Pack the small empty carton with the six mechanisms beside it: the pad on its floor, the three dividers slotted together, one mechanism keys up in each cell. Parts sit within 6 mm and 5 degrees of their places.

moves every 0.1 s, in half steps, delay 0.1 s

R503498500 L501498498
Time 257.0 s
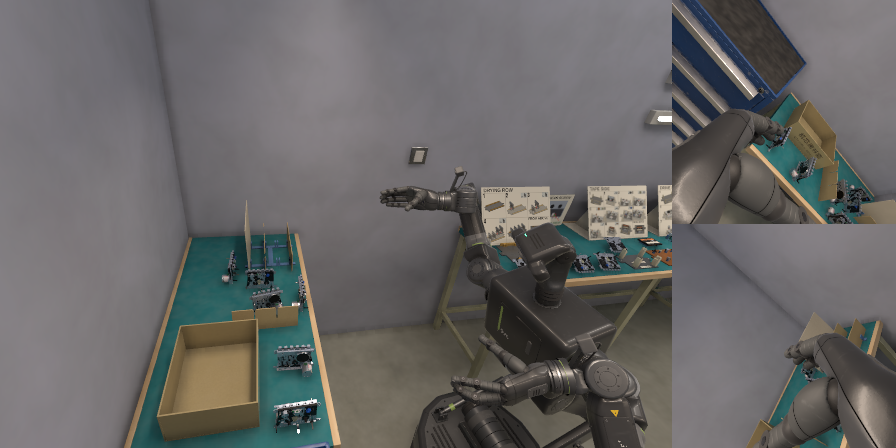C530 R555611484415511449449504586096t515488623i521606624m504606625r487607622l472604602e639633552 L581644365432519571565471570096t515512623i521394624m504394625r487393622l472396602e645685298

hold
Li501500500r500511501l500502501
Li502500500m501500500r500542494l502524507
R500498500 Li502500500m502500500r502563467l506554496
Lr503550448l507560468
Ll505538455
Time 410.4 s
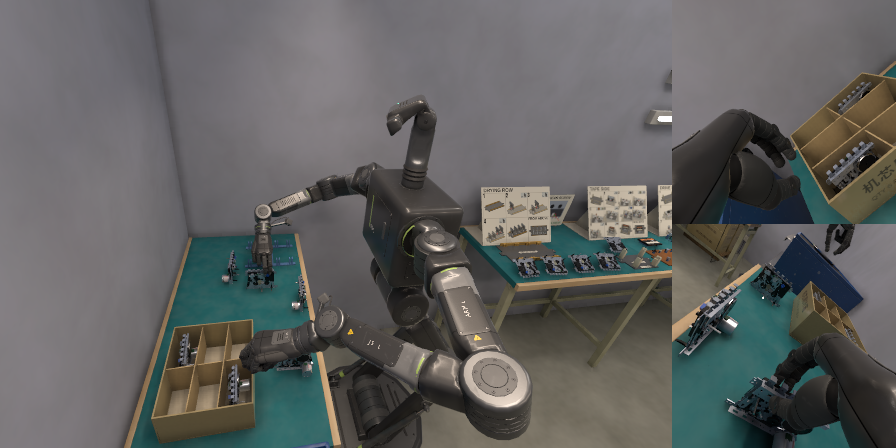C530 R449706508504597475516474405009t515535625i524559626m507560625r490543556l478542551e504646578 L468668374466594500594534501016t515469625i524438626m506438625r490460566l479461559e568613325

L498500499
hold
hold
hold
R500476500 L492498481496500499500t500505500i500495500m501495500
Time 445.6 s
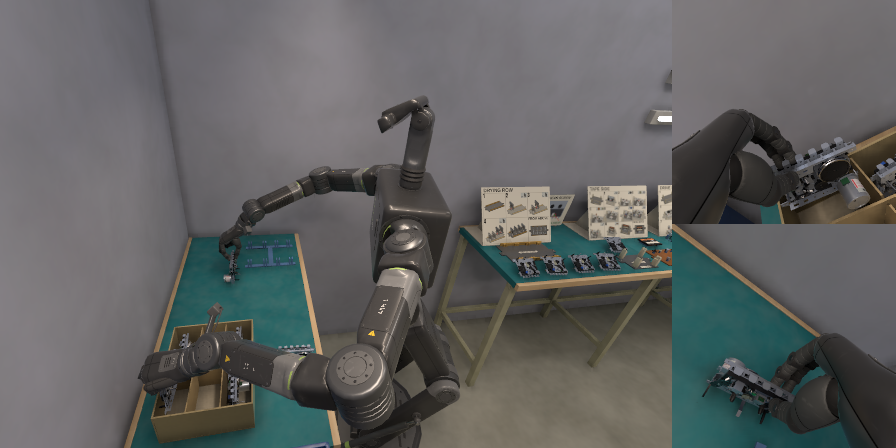C530 R410706527505600500401505484009t515533624i524556626m506558625r490543556l478542551e497634569 L414682372475594524596521518008t515464624i524442625m507441624r490457556l478458551e519621332

L502518501
hold
hold
hold
L503512500t503477491i498510496m498512495
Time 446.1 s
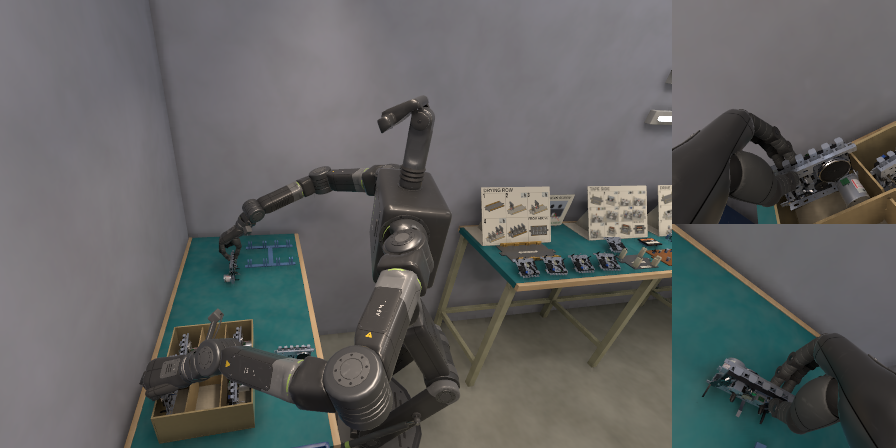C530 R410706527505600500401505484009t515533624i524556626m506558625r490543556l478542551e497634569 L414685372474594524596521518008t515464624i524442625m507441624r490457556l478458551e518622332

L504528501503498500500
L506550499504496501500
L504558501504496501500
L506562502
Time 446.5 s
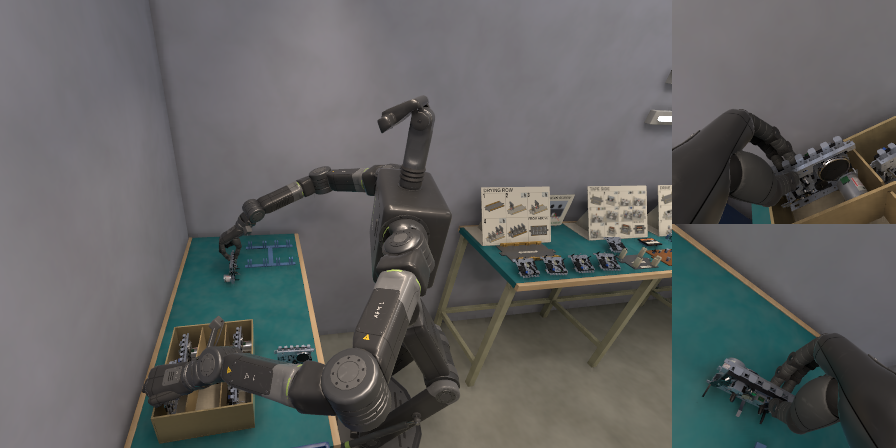C530 R410706527505600500401505484009t515533624i524556626m506558625r490543556l478542551e497634569 L415694372474593526596521520007t516464624i523443625m506441624r490457556l478458551e518626333

L503552502502498501500
L503538500
L504524501
L503510500
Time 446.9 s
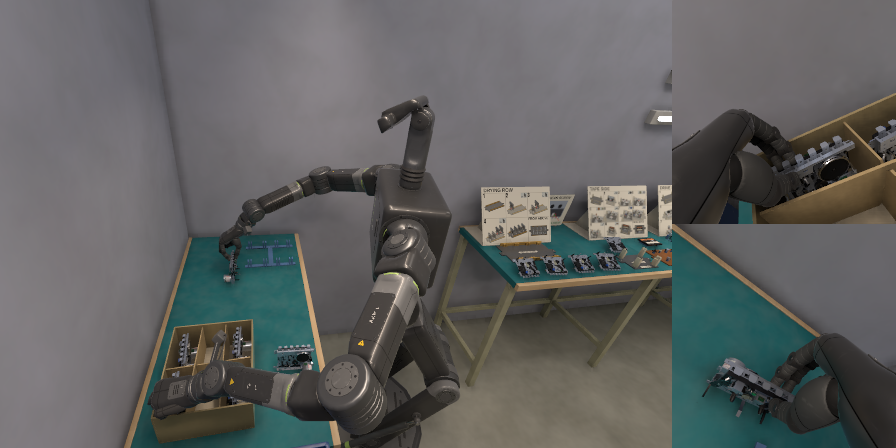C530 R410706527505600500401505484009t515533624i524557626m506558625r490543556l478542551e497634569 L415703372473593526595521521007t516465625i523443625m506442624r490457556l478458551e517631335

hold
hold
hold
L500498500
L500496500501502498500
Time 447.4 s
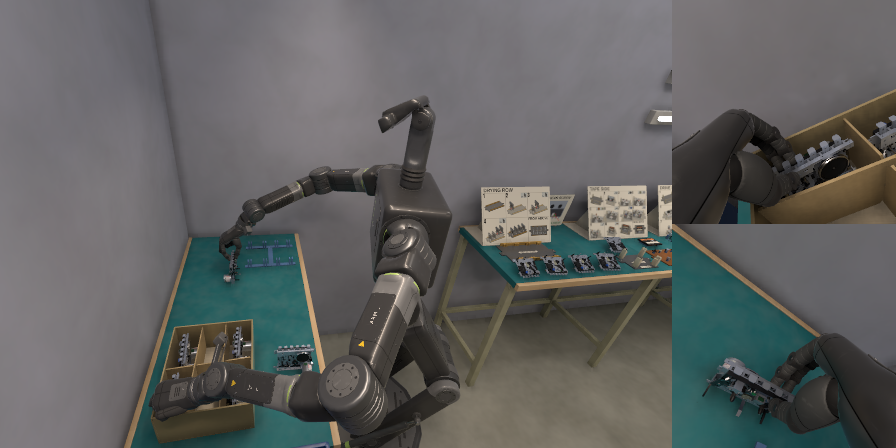C530 R410706527505600500401505484009t515533624i524557626m506558625r490543556l478542551e497634569 L415703372473593526595522521007t516465625i523443625m506443624r490457556l478458551e517632335

L497496500500508500500
L497496500500514500500
L497498500500512500500
L499500502t501476490m500509495
